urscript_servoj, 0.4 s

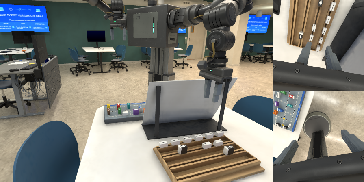R joints 119 15 -80 143 -76 31 -135, 300 -99 455, 0 0 -100, 0 -100 0, 110. L joints 106 64 -128 76 -68 13 -107, 481 606 250, 1 -1 -100, -49 -87 1, 36. Torso joints 831. Base. Camera 1126 782 479, -72 -62 -32, -65 76 0
servoj([2.0827, 0.2542, -1.3884, 2.4996, -1.3202, 0.5327, -2.3504]) # right
rq_move(0) # right
servoj([1.8526, 1.1217, -2.2315, 1.3299, -1.1950, 0.2238, -1.8707]) # left
rq_move(172) # left
set_torso([0.831])
set_base([0.000, 0.000, 0.0000])

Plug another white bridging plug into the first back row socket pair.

servoj([2.0844, 0.2551, -1.3877, 2.4975, -1.3205, 0.5358, -2.3527]) # right
servoj([1.5544, 1.1224, -2.1796, 1.1592, -0.9806, 0.2311, -2.0132]) # left
set_torso([0.830])
set_base([0.000, 0.000, -0.0003])
